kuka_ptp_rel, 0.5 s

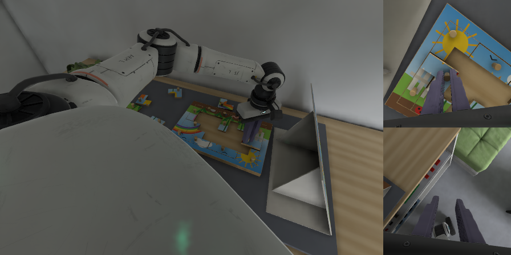R joints 102 63 -74 132 -82 108 98, 360 -271 305, 22 -12 -97, -49 -87 0, 34. L joints 81 44 -96 78 -94 76 -73, 533 295 53, 0 0 -100, -95 30 0, 12. Torso joints 381. Base. Head 55 47. Camera 116 65 570, 39 56 -73, 82 -57 0

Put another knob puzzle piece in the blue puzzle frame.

L: PTP_REL {A1 -0.53, A2 -0.20, A3 -0.10, A4 -0.47, A5 -0.20, A6 -0.55, A7 -0.20}
L: GRIP(0.0)
